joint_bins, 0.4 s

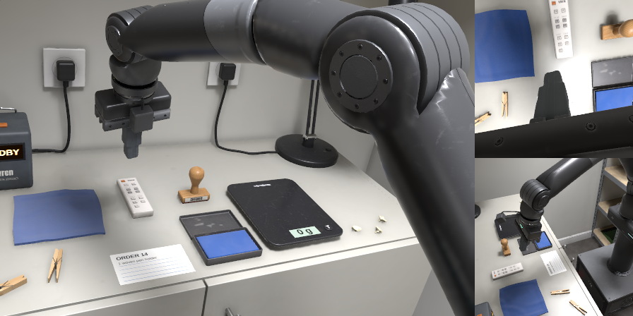R joints -23 39 -5 68 -6 61 14, 757 213 155, 25 -8 -96, 12 -99 11, 0. Camera 10 427 554, 78 -44 -45, -42 -89 15

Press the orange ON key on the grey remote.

140 170 128 77 125 123 114 2
